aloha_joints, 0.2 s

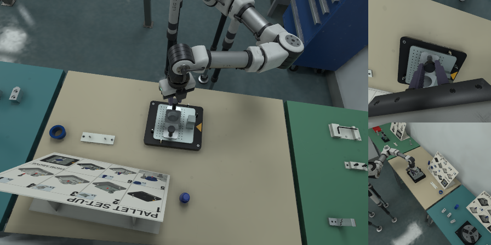R joints -45 90 83 119 87 96 78, 649 -104 105, 0 0 -100, -47 89 0, 25. Torso joints 624. Base. Camera 1048 -115 777, -42 7 -90, -8 99 11
[-0.789, 1.569, 1.450, 2.084, 1.512, 1.676, 1.360, 0.23, 0.624, 0.000, 0.000, 0.000]

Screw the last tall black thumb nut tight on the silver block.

[-0.788, 1.567, 1.449, 2.082, 1.518, 1.686, 1.876, 0.00, 0.624, 0.000, 0.000, 0.000]
